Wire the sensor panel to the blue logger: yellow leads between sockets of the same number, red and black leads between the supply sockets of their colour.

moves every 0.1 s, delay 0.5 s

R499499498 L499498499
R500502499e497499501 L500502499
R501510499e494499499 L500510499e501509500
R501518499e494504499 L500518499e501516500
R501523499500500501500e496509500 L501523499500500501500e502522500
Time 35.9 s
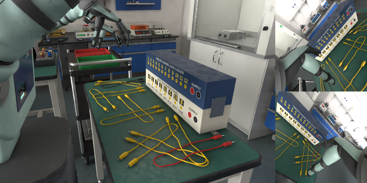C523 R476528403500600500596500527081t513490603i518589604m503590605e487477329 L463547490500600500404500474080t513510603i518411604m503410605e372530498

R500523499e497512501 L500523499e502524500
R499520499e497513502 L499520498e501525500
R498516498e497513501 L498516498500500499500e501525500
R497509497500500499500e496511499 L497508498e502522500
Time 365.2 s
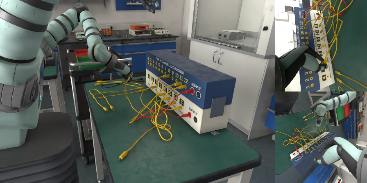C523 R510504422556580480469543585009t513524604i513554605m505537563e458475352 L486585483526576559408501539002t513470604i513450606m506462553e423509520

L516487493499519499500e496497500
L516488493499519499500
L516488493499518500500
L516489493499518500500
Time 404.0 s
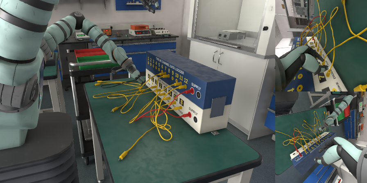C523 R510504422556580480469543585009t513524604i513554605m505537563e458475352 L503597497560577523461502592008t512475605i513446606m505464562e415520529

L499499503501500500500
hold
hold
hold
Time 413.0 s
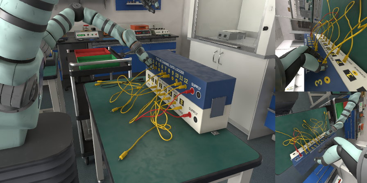C523 R510504422556580480469543585009t513524604i513554605m505537563e458475352 L514577504558579517466505594003t514471605i514449606m506463553e417509523

L494500496502495497500m500500505
L493500495501494496500m500500505
L493499496501494497500t499501500m500500504
L495499497501496498500m500501503
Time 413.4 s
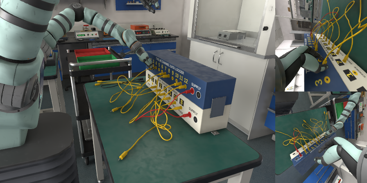C523 R510504422556580480469543585009t513524604i513554605m505537563e458475352 L514577504558579518465505594006t514473605i514446606m506463553e417509523

L497499498501498498500m499500502
Li500500499
hold
hold
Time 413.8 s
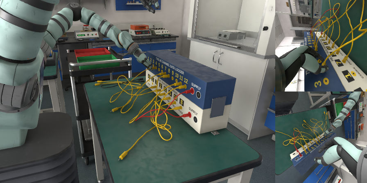C523 R510504422556580480469543585009t513524604i513554605m505537563e458475352 L511577503560576524458505590011t514477605i513444606m506463559e414508524

Lt500496500i500503500
Lt500494500
Li500504500
Lt500495500i500504500
Lt500495500i500504500
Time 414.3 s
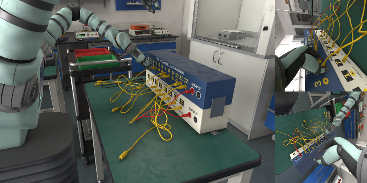C523 R510504422556580480469543585009t513524604i513554605m505537563e458475352 L511577503561574526455505589011t513477605i513444605m505463562e413508525

Lt500495500i500504500
Lt499495500i500505500
Li500505500
Lt500497499i500502499
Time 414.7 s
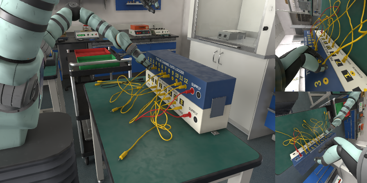C523 R510504422556580480469543585009t513524604i513554605m505537563e458475352 L511577503561574526455505589004t513472605i513447605m505463562e413508525

Lt500492497i501507497m500500499
Lt501486496i502512496m501500497
Lt501485495i502513496
Lm500500497
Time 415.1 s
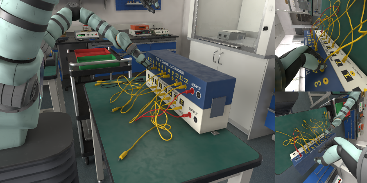C523 R510504422556580480469543585009t513524604i513554605m505537563e458475352 L511577503561575526455505589000t513468605i513451606m505463562e413508525

Lm500500497
hold
hold
Lm500500497
hold
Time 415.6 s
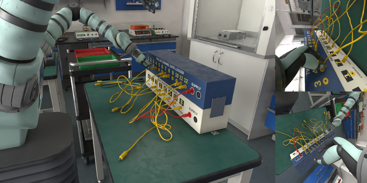C523 R510504422556580480469543585009t513524604i513554605m505537563e458475352 L511577503561575526455505589000t513467605i513453606m505463560e412508525

hold
Lm500500498
L500498499500500501500
L500498499499500503500
L502496500498500505500
L504496501
L505497501500500502500
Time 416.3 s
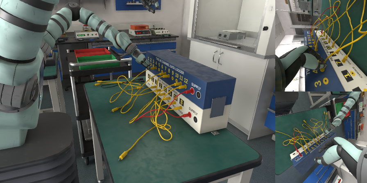C523 R510504422556580480469543585009t513524604i513554605m505537563e458475352 L511577503561574526455505589000t513467605i513453606m505463555e413508525

L506498503
L508499504
L509500505
L509500505
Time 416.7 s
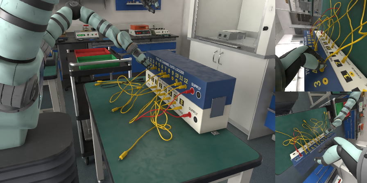C523 R510504422556580480469543585009t513524604i513554605m505537563e458475352 L511577503558578525455505589000t513467605i513453606m505463553e414506523

L506500503500500499500
hold
hold
hold
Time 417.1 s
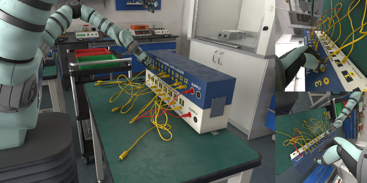C523 R510504421556580480469543585009t513524604i513554605m505537563e458475352 L512576503556579524455504589000t515467605i514453606m505463553e416506521

L503500502
L501500501
L499500499
L497500498
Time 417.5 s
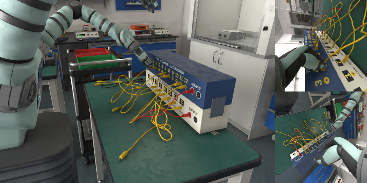C523 R510504421556580480469543585009t513524604i513554605m505537563e458475353 L512576503557579523456505590000t514468605i514454605m505463553e417506522

hold
hold
hold
Lt502487496i502510496m500499500
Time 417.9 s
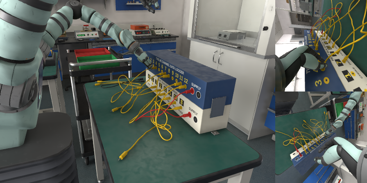C523 R510504422556580480469543585009t513524604i513554605m505537563e458475353 L512576503557579524456505589000t514468605i514454605m505463553e416506522

Lt501496498i501503498m500500502
Lt501505499i500495499m500501506
Lt500508499i499493500m500501508
Lt500508499i499493500
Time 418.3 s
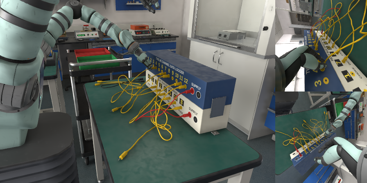C523 R510504422556580480469543585009t513524604i513554605m505537563e458475352 L512577503557579524455505589000t512467605i513454606m505463553e415506522

Lt500505500m500500504
Li499499500
hold
hold
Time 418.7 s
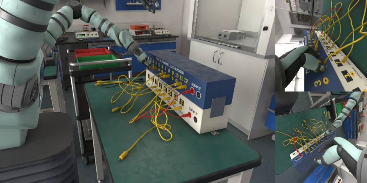C523 R510504422556580480469543585009t513524604i513554605m505537563e458475352 L512577503557579524455505589000t513470605i514451605m506464557e415506522

hold
Lt500499500
hold
L498496499
L496493498
L493489498
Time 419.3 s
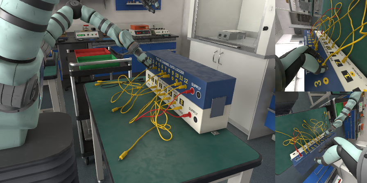C523 R510504422556580480469543585009t513524604i513554605m505537563e458475352 L512577503557579524455505589008t513476604i513446605m506464562e415506522

L490486500
L486489508501501500500
L482497518502503500500
L481509526502504500500e483516516
L481521532502505500500e483529522
L483532532502505500500e486537523
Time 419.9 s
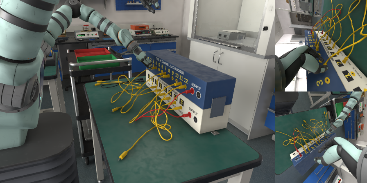C523 R510504422556580480469543585009t513524604i513554605m505537563e458475352 L510575503557579524455505589008t513475604i513446605m506464562e413504522

L486539526502505500500e492537519
L488542519503505500500e499534514
L491541514503504500500
L493533509502503500500
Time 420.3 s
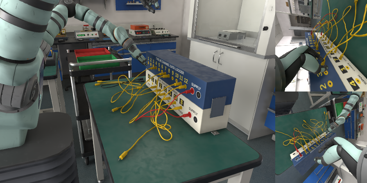C523 R510504421556580480469543585009t513524604i513554605m505537563e458475352 L504574510558578524459503591007t513475604i513446605m506464562e406506526

L495523505501502499500
L497512503
L499504500500501500500
hold
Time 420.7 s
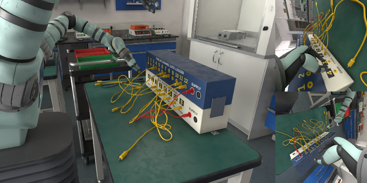C523 R510504422556580480469543585009t513524604i513554605m505537563e458475352 L498591522560577521466500594007t513475604i513446605m506464562e401521534

hold
hold
L499502499
L499507499
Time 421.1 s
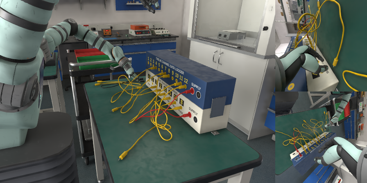C523 R510504422556580480469543585009t513524604i513554605m505537563e458475352 L496603526561576521469498595007t513475604i513446605m506464562e402529537

L499513499
L500517499501499500500
L500517499
L500513499
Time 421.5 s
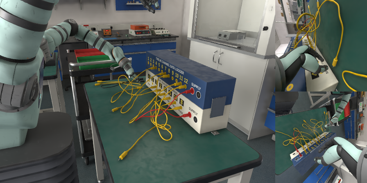C523 R510504422556580480469543585009t513524604i513554605m505537563e458475352 L496603526561576520470498595007t513475604i513446605m506464562e402529537

L499508499
L499503498
L499500498
L499500499
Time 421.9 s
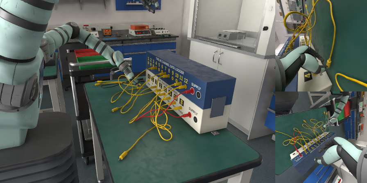C523 R510504422556580480469543585009t513524604i513554605m505537563e458475352 L496610526561576521470498595007t513475604i513446605m506464562e404533537

hold
hold
Lt500495500i501505500
hold
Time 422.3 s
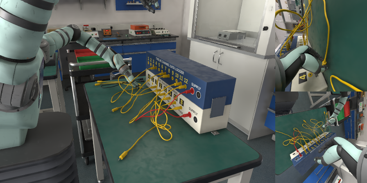C523 R510504422556580480469543585009t513524604i513554605m505537563e458475352 L496614526561576521469498595007t513475604i513446605m506464562e405536537

Lt500495500i501505500
Lt500495500i501507500
Lt500499500i500504499
Lt501494498i502509497m500500499
Lt502487495i503515494m500500497
Lt502484494i503518493
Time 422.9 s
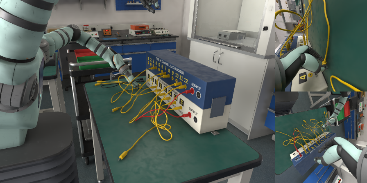C523 R510504422556580480469543585009t513524604i513554605m505537563e458475352 L496614526561576521469498595004t513472605i513447606m506464562e405536537

Lm500500497
Lt501485494i503518493m500500497
hold
Lm500500497
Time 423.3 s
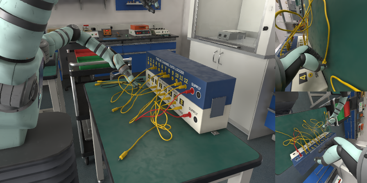C523 R510504422556580480469543585009t513524604i513554605m505537563e458475352 L496614526561576521469498595002t513471605i513449606m506464562e405536537

hold
hold
L499498500m500500498
L499495500
L500488499
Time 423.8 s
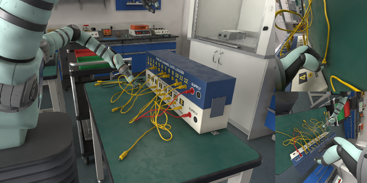C523 R510504422556580480469543585009t513524604i513554605m505537563e458475352 L496614526561576521469498595000t513469604i513449606m506464558e405536537

L499480498t501489497i502513496m500499498
L499477496499499500500t501493498i502509497
L500478494497499499500
L503482492496498499500i501508497
L505489493496498499500
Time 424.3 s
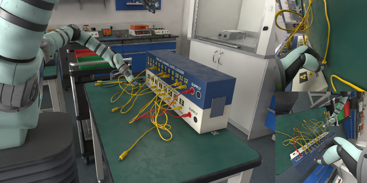C523 R510504422556580479469543585009t513524604i513554605m505537563e458475352 L496613526561576521469498595000t513469604i513450606m506463555e404536537

L505495495497498499500
L505499497
L503500498499500499500
L501499499
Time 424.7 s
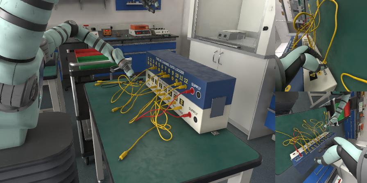C523 R510504422556580480469543585009t513524604i513554605m505537563e458475352 L496604525561576520468501595002t513471605i514450606m506462553e402531537

hold
hold
hold
L502498499
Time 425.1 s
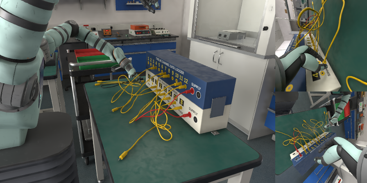C523 R510504422556580480469543585009t513524604i513554605m505537563e458475352 L499603523562577519466505594002t513470605i513450605m506462553e403531537

L504498501
L506498502
L508498503
L508498502
L506498501501501500500
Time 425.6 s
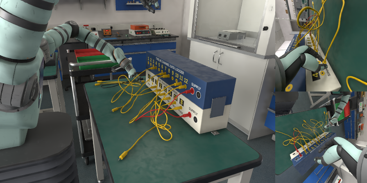C523 R510504422556580480469543585009t513524604i513554605m505537563e458475352 L499603523562576518466505594002t513470605i513450605m506462553e403531537

L504498501
L503498500
hold
Lt501490497i502509497
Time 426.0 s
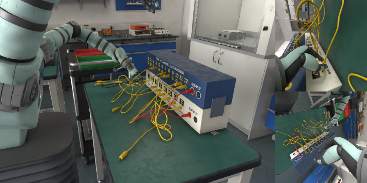C523 R510504422556580480469543585009t513524604i513554605m505537563e458475352 L502603524562576518466505594002t513470605i513450605m506462553e406532536

Lt501488496i502511497
Lt501487495i502513496
Lt501485495i502514495
L500498500t500484494i502516494
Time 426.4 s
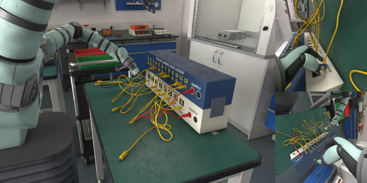C523 R510504422556580480469543585009t513524604i513554605m505537563e458475352 L504603525562576518467505594002t513471605i513450605m506462553e408533536

L501498500i503517493
L502499500
L504499501
L505499502
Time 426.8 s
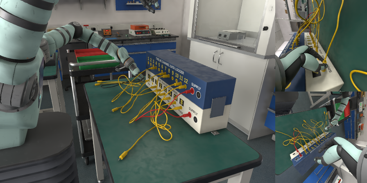C523 R510504422556580480469543585009t513524604i513554605m505537563e458475352 L504603525562576518467505594001t514470604i513450606m506462553e408533536

L506499502
L506499502
hold
hold
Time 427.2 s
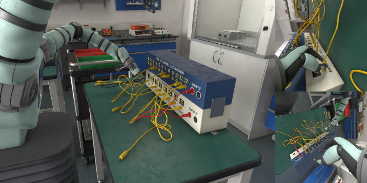C523 R510504422556580480469543585009t513524604i513554605m505537563e458475352 L505603525562576518467505594001t514470604i514450606m506463553e409533536

L504499501
hold
L503499501500499499500i501516494
L502498500t499492498i500507498
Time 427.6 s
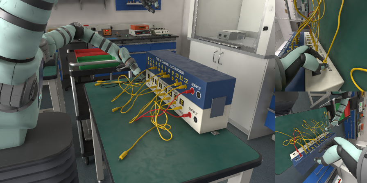C523 R510504422556580480469543585009t513524604i513554605m505537563e458475352 L506603526562577518467505594001t515470604i515451606m506463553e410533535

L499498498t500501500i501500500
L499498498i501499500
Lt500501500i500499500
Lt500502500i500498500
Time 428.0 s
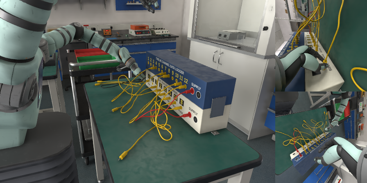C523 R510504422556580480469543585009t513524604i513554605m505537563e458475352 L506603526562577518467505594001t515470604i515451606m506463553e410534535

Lt500503500i500497500
L498498498500499500500t499506499i499495499m500501504
L496498497500497500500t498504500m500500505
L495499496501495499500i498498500m500500505
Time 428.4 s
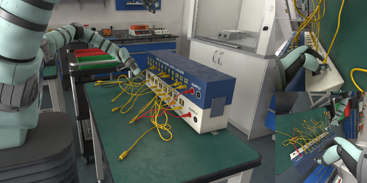C523 R511504422556580479469543585009t513524604i513554605m505537563e458475352 L506603526562576518467505594004t515472605i515449606m506463553e409533535

L494500496501494499500m499500505
L494500495500494499500m499500504
L495499496501494499500m500501503
L496498497m500500502
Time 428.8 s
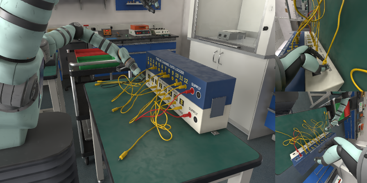C523 R510504422556580480469543585009t513524604i513554605m505537563e458475352 L506603526562576519465505594009t515476604i514445605m506463555e409533536

L498498498500499500500
hold
hold
Lt499498500i500502500
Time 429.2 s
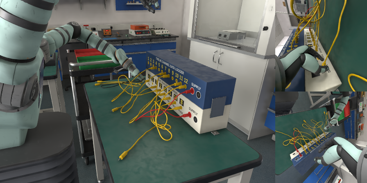C523 R510504422556580480469543585009t513524604i513554605m505537563e458475352 L503604525561575525457505590012t513478605i513443606m505463561e406533536

Lt499494500i500506500
hold
Lt500494500i501507500
Lt500494500i501507500
Lt500494500i501507500
